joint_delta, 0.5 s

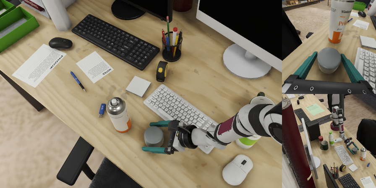R joints -73 57 109 -32 -52 -154, 40 534 23, -29 77 -57, 94 35 0, 80. Camera -164 329 766, 37 38 -85, 62 -78 -9

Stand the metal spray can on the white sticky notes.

R508434541467518523500
